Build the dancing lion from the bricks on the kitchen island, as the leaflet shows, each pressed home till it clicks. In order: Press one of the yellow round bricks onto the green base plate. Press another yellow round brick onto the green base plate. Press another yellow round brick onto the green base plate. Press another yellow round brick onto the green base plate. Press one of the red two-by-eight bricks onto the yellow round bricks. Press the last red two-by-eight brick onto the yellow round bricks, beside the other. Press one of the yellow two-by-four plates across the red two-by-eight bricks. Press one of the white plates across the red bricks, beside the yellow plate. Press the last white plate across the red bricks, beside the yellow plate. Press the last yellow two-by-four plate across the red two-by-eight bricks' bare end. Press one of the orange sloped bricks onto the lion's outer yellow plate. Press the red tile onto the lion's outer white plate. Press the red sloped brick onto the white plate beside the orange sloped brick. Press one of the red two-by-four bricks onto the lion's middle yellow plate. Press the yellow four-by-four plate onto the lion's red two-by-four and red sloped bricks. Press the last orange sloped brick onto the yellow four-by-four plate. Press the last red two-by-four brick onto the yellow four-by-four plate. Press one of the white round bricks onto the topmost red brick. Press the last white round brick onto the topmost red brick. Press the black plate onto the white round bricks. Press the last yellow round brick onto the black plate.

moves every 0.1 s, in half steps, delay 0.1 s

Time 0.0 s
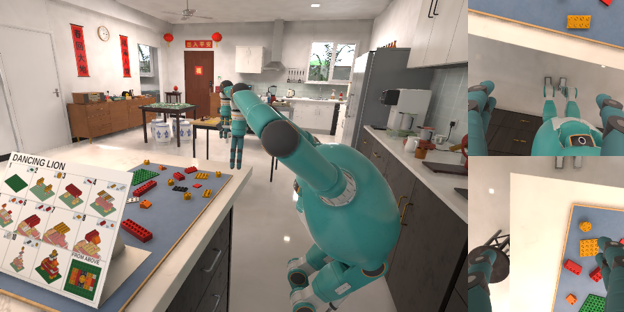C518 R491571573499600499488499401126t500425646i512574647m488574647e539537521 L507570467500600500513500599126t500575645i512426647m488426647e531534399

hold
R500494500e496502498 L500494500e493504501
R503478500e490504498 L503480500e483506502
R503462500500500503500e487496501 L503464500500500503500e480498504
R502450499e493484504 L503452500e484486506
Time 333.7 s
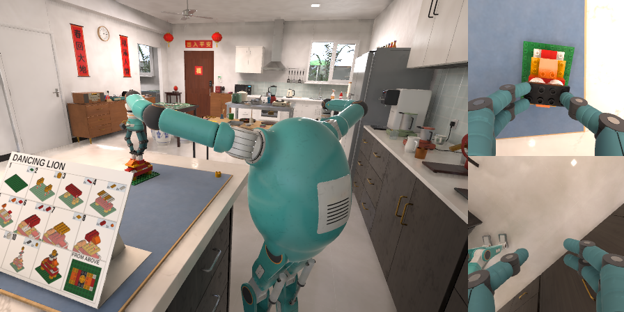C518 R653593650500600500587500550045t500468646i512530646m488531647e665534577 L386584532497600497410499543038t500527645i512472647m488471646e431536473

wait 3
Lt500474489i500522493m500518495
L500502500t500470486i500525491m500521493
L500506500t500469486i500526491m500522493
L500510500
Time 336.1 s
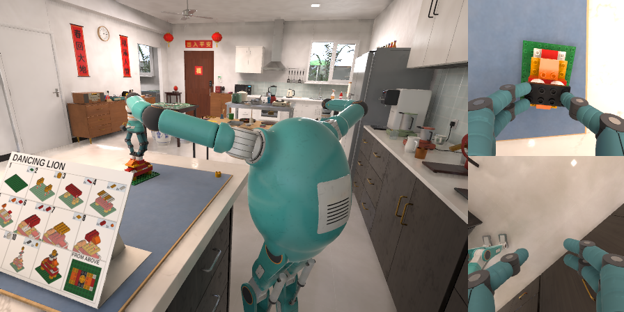C518 R653593650500600500587500550045t500468646i512530646m488531647e666534577 L387586532497600497410499543038t500528645i512473647m488472646e431537472

L498502501t500484495i500512497m500510498
Lt500501499i500499499m500499500
L500500500t500507500i500494500m500496501
L500498500t500508501i500493500m500495501
L500496500t500507501i500494500m500495501
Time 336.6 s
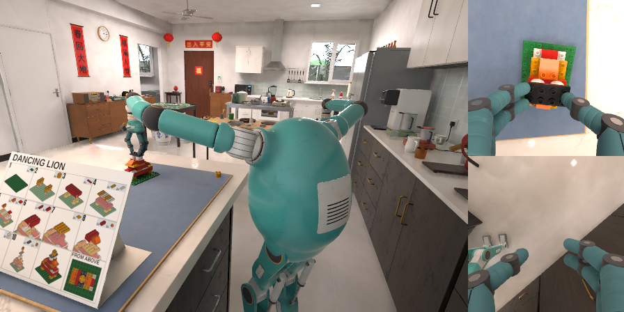C518 R653593650500600500587500550045t500468646i512530646m488531647e666534577 L387586532497600497409499542043t500530645i512470646m488470646e431537473

L507490502t500502500i500498500m500498500
L518486503500498500500m500501500
L538490504500494500500t500493499i500505499m500505499
L559498507500490500500t500497500i500503500m500503500
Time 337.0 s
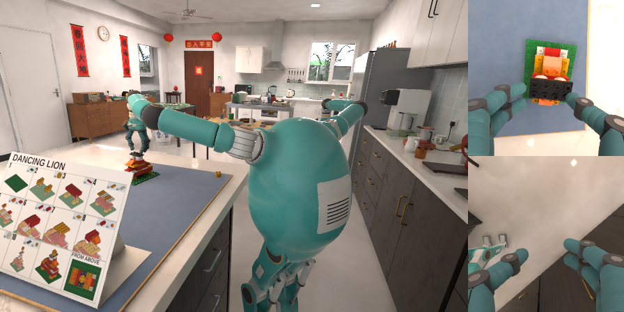C518 R652593650500600500587500550045t500468646i512530646m488531647e666534577 L390583532497600497409498541050t500534645i512467646m488467647e431535472

L577510510500486500500t500494499i500505499m500505499
L591522511500482497500t500487497i500510498m500510498
L598528513500482497500t500501500i500500501m500499500
L601528513502482499500m500497501
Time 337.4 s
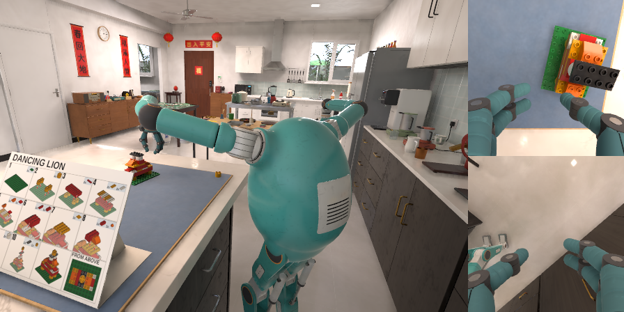C518 R653593650500600500587500550045t500468646i512530646m488531647e666534577 L407586534497600497405498531032t500524644i512474645m488475645e430535465

L602528514502482499500e501494492
L601528513502482499500t500503501i500498500
L601528513500482497500
L601526513500482497500
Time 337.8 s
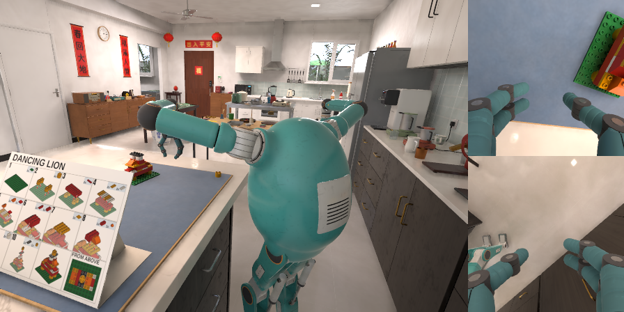C518 R653593650500600500587500550045t500468646i512530646m488531647e665534577 L430592537497600498402498518043t500531645i512470647m488471647e430534463

L601528513502480499500
L601528513502480499500
L601528513500482497500
L601528513502482499500
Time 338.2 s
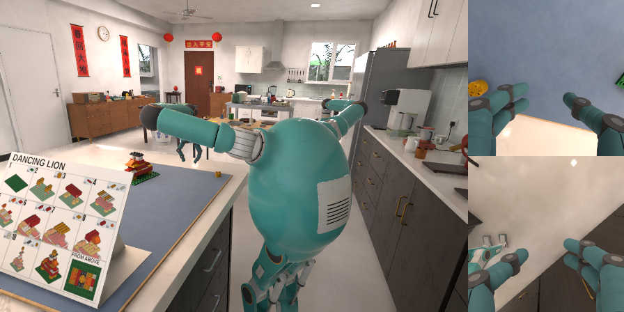C518 R653593650500600500587500550045t500468646i512530646m488531647e666534577 L452598539499600498400499504043t500531645i512470646m488470647e431535468

L601528513502482499500e509502550
L598526513502482499500e512502556
L587522512502484499500e513506555
L573522511500486497500e512510550
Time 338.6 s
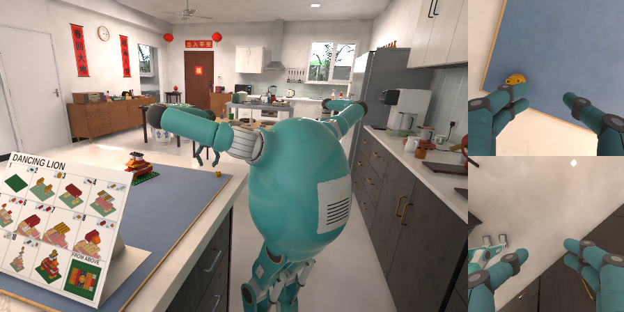C518 R653593650500600500587500550045t500468646i512530646m488531647e666534577 L474604542499600499400499491043t500531645i512470646m488470647e432536479

L552514508502490499500
L534510502502494499500
L514504501
hold
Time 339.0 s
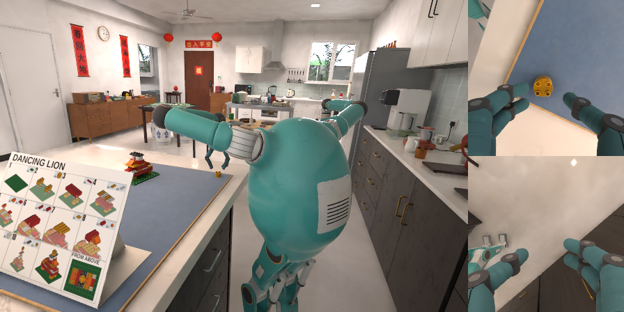C518 R653593650500600500587500550045t500468646i512530646m488531647e666534577 L484607543500600500401500484043t500531645i512470646m488470647e435537487

hold
L500500500
hold
L500506500
L500514500
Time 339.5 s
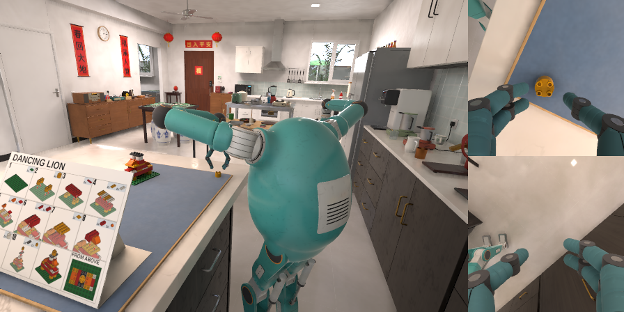C518 R653593650500600500587500550045t500468646i512530646m488531647e666534577 L484607543500600500401500484043t500531645i512470646m488470647e435538488

L500522500
L501526502500502500500
L501528502
L500524500t500496500i500504500m500504500
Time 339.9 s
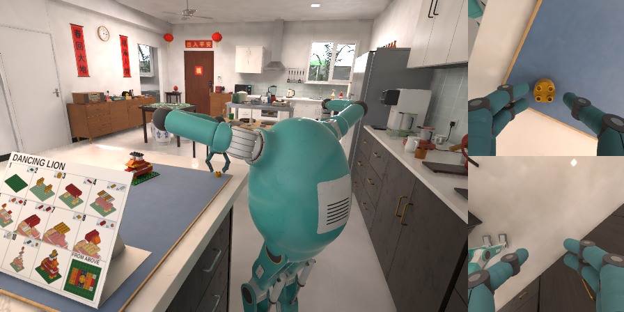C518 R652593650500600500587500550045t500468646i512530646m488531647e665534577 L485612543500600500401500485043t500531645i512470646m488470647e435540488

L500516500t500495500i500505500m500505500
L500508500t500495500m500505500
Lt500495500i500505500m500505500
Lt500495500i500505500m500505500
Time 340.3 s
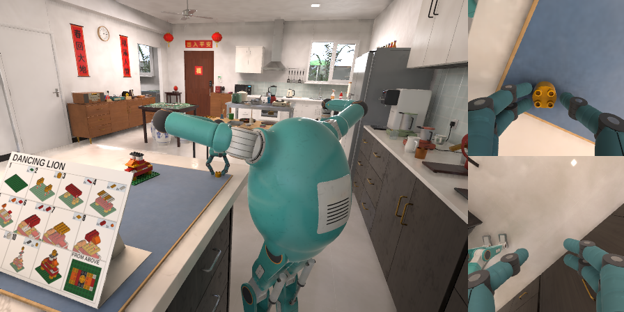C518 R652593650500600500587500550045t500468646i512530646m488531647e665534577 L484615543500600500401500485034t500526645i512475646m488475647e435542489

Lt500495500i500505500m500505500
Lt500495500i500505500m500505500
Lt500501500i500505500m500505500
Lt500490496i500508497m500508497
Lt500478491i500516494m500516494
Lt500468484i500521490m500521490
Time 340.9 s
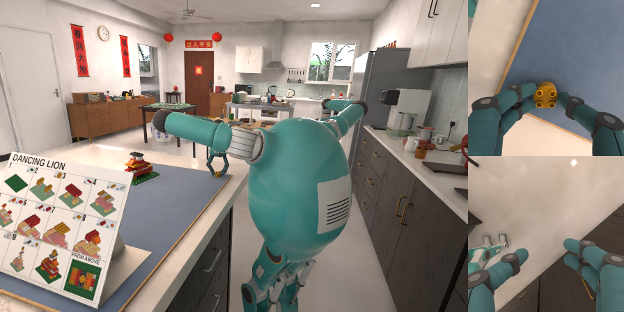C518 R653593650500600500587500550045t500468646i512530646m488531647e666534577 L485615543500600500401500485024t500522645i512481646m488481646e435542489

Lt500470485i500521491m500521491
L500496500i500522491m500522491
L500488500
L494478500500502500500
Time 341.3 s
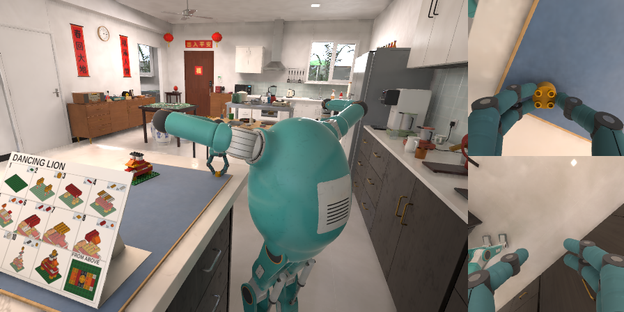C518 R652593650500600500587500550045t500468646i512530646m488531647e665534577 L484614543500600500401500485022t500520645i512481646m488481646e435542489

L485468497500504500500
L465458496500506500500
L448452495500510500500
L431452491500514500500
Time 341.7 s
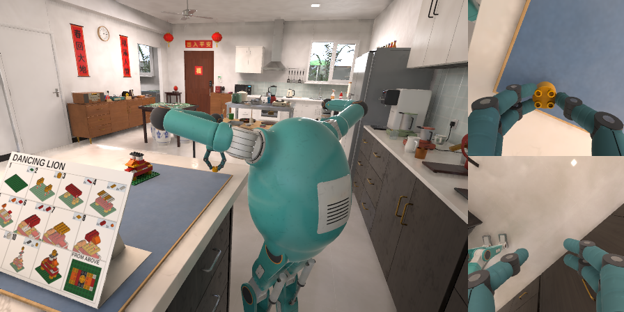C518 R653593650500600500587500550045t500468646i512530646m488531647e665534577 L479606543500600500401500489022t500520645i512481646m488481646e434539485

L418454491500516500500
L410454491500518500500
L409456489499518498500
L409456489498518501500e499482459
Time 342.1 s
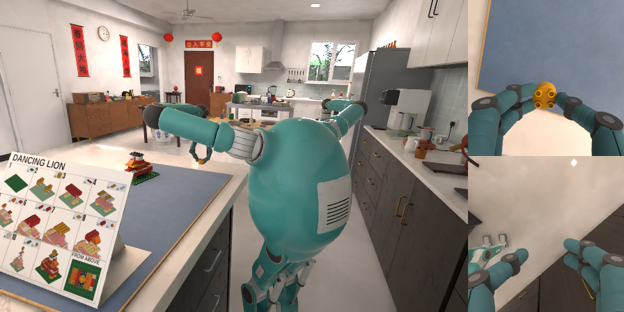C518 R652593650500600500587500550045t500468646i512530646m488531647e666534577 L461596541501600500400501501022t500520645i512481646m488481646e431535473

L409456489498520501500
L409454489500520500500
L409454489500518500500
L407456488500518500500
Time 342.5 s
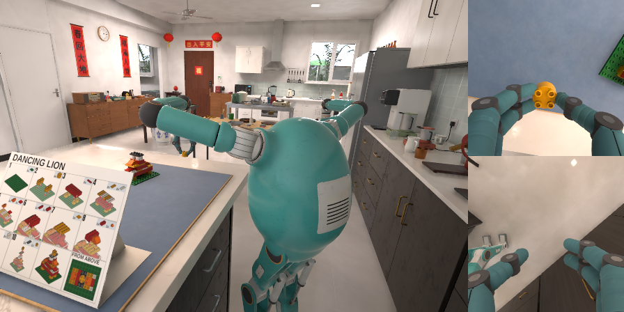C518 R653593650500600500587500550045t500468646i512530646m488531647e665534577 L441586538501600500401501515022t500520644i512481646m488481646e431532465

L409460489501520502500
L406468489500520503500
L403478489498520501500
L403490489500518500500
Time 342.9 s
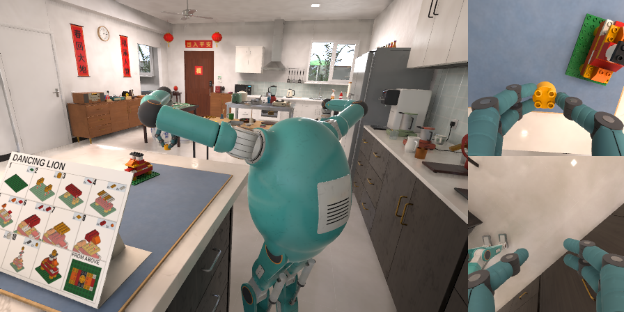C518 R653593650500600500587500550045t500468646i512530646m488531647e666534577 L420578536501600500404501529022t500520644i512481646m488481646e431531463

L401498490501518502500
L402504487500518503500
L406510489500518503500
L421512492501516502500
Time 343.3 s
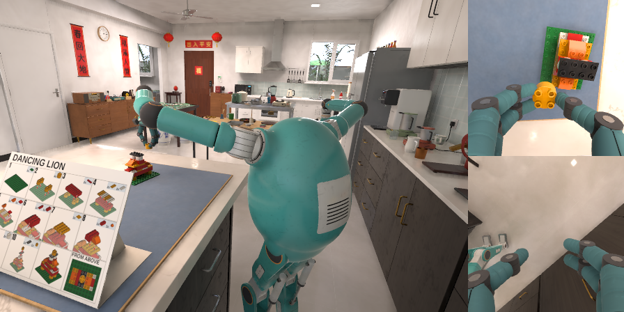C518 R652593650500600500587500550045t500468646i512530646m488531647e665534577 L399578534501600500409501542022t500520644i512481646m488481646e431533467

L439512494500512500500
L462510496498506501500
L480508499500504503500
L492504499
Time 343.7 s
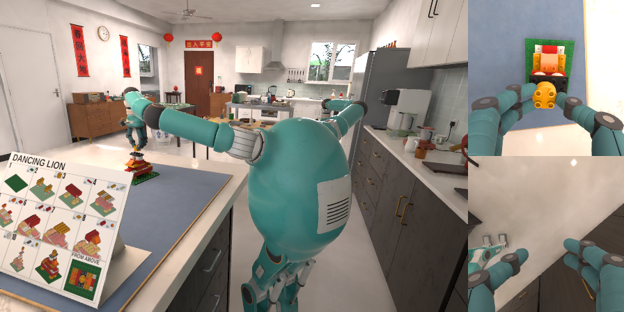C518 R652593650500600500587500550045t500468646i512530646m488531647e665534577 L387580533501600499413501549022t500520644i512481646m488481646e431535474

L497502500
hold
hold
L500504500
L500508500
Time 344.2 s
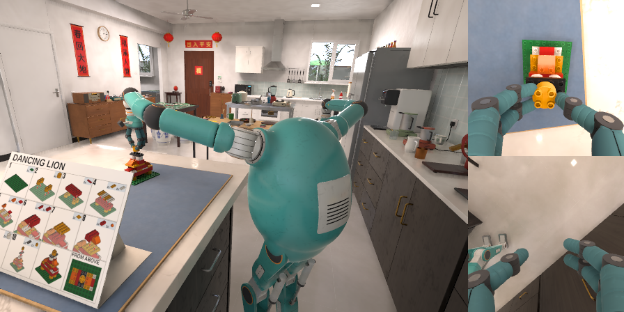C518 R653593650500600500587500550045t500468646i512530646m488531647e666534577 L386581533500600500413500549022t500520644i512481646m488481646e431536474

L498510501
L498510501499500498500
hold
L501502502
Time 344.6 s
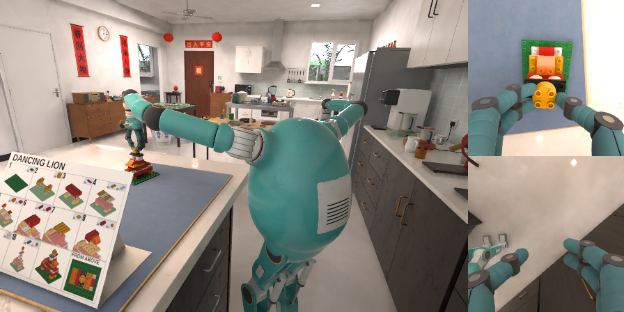C518 R652593650500600500587500550045t500468646i512530646m488531647e665534577 L386583533501600499413501549022t500520644i512481646m488481646e431537475

L500500500
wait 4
L502502499
L502506499500502500500
L500512500
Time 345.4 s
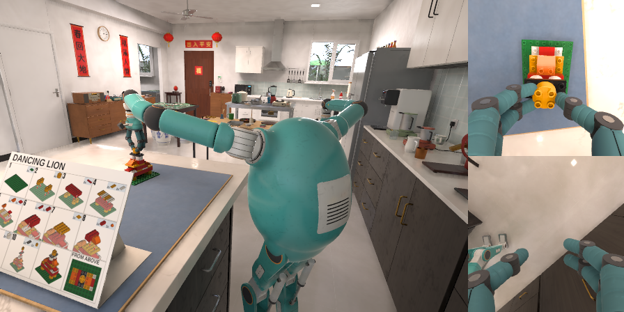C518 R652593650500600500587500550045t500468646i512530646m488531647e665534577 L386583533501600499413501549022t500520644i512481646m488481646e431537475

L500516500
L500522500
L500530500
L500530500
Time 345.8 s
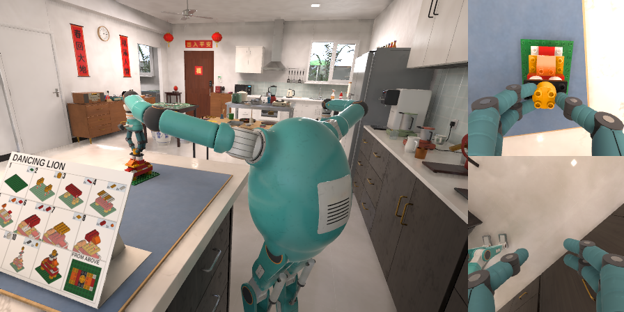C518 R653593650500600500587500550045t500468646i512530646m488531647e665534577 L386585533500600500413500550022t500519644i512481646m488481646e431538474

L500534500
L498532501
L497528500
L497518500
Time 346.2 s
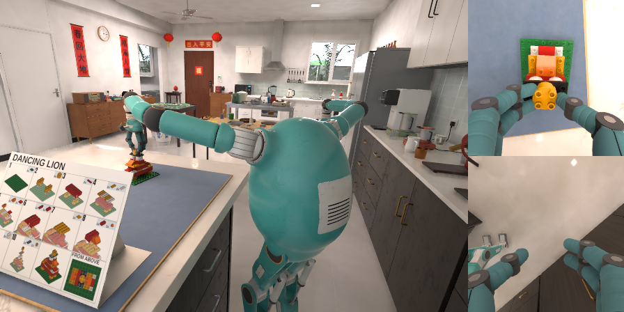C518 R653593650500600500587500550045t500468646i512530646m488531647e665534577 L387585533500600500413500550021t500520644i512481645m488482645e431538474

L500510500
L500506500
L500506500
L500506500
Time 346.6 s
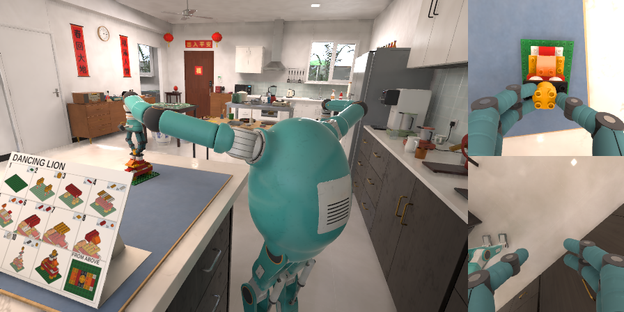C518 R653593650500600500587500550045t500468646i512530646m488531647e665534577 L386585533501600499413501550022t500520644i512481645m488482646e431538474

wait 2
L500504500t500478491i500517494m500517494
Lt500492497i500506498m500506498
Lt500501500i500499500m500499500
L500502500t500502500i500498500m500498500
L500500500t500503500i500497500m500497500
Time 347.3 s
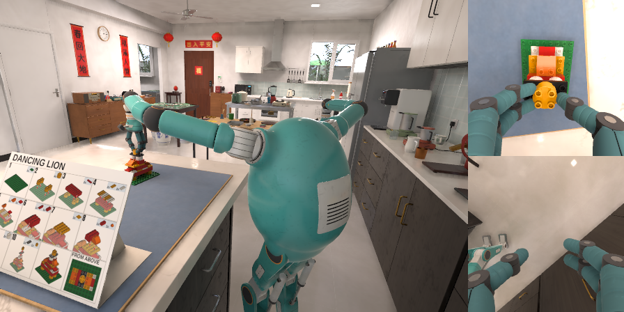C518 R653593650500600500587500550045t500468646i512530646m488531647e666534577 L386585533501600499413501550025t500522644i512479646m488480646e431538474

L500496500t500503500i500496500m500496500
L500484497t500509500i500492500m500490500
L505472493t500506501i500495501m500494501
L514466483t500512501i500488501m500488501e502476475
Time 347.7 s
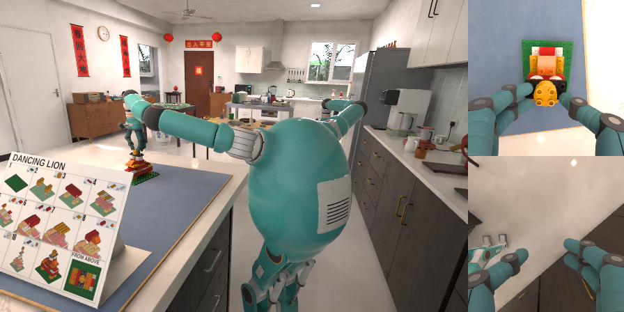C518 R652593650500600500587500550045t500468646i512530646m488531647e666534577 L387582532501600499413501550037t500528644i512474646m488474646e431537474

L525464468t500518501i500482500m500483500
L540468449t500523501i500476500m500477500
L554474434t500517500
L562480425
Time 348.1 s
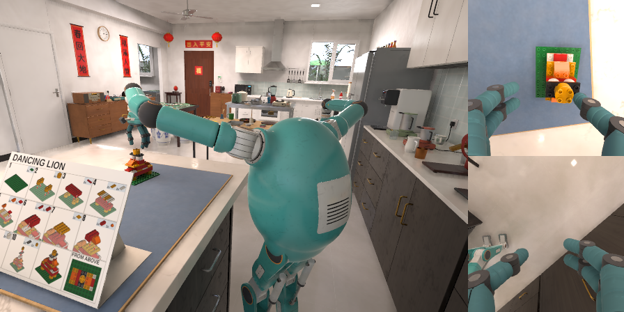C518 R652593650500600500587500550045t500468646i512530646m488531647e666534577 L393575524500600499413500550077t500548646i512454647m488454647e431532464

L564484424
L558486429
L548490440t500501500m500499500
L536492459502500499500
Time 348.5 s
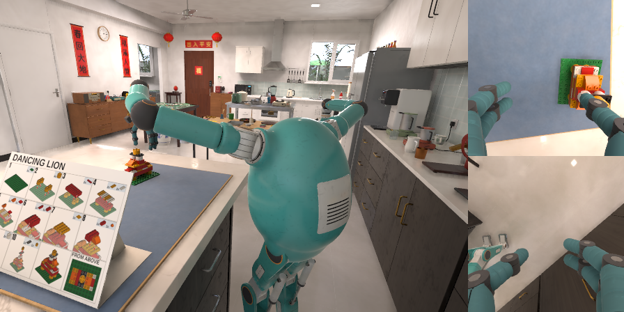C518 R653593650500600500587500550045t500468646i512530646m488531647e666534577 L406571507500600499413500550089t500553646i512447647m488448647e433529442

L523496475
L509498489
hold
L500500500
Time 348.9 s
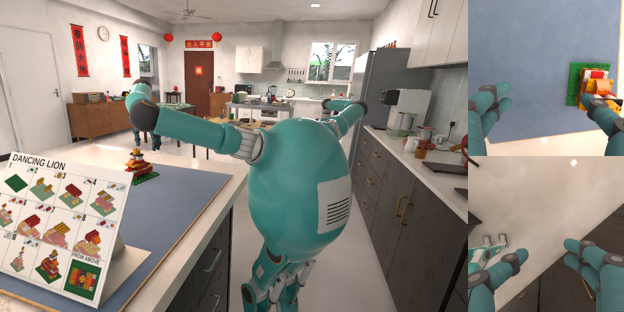C518 R653593650500600500587500550045t500468646i512530646m488531647e666534577 L410570503500600500413500550090t500554646i512447647m488448647e436529434

hold
hold
hold
hold
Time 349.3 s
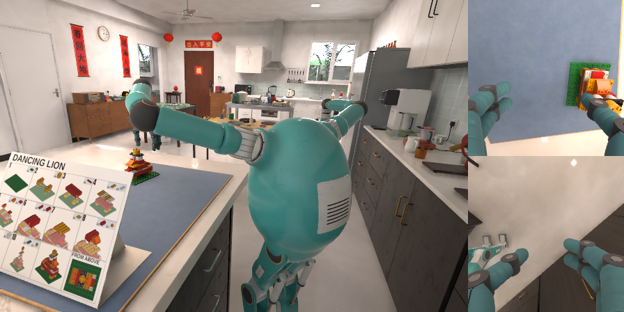C518 R652593650500600500587500550045t500468646i512530646m488531647e666534577 L410570502500600500413500550090t500554646i512447647m488448647e436529434

hold
hold
hold
hold
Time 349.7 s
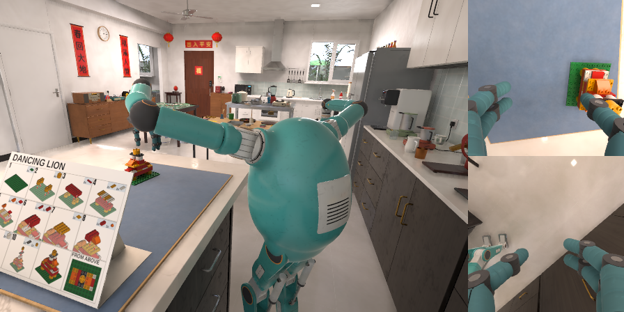C518 R652593650500600500587500550045t500468646i512530646m488531647e666534577 L410570503500600500413500550090t500554646i512447647m488448647e436529434

done
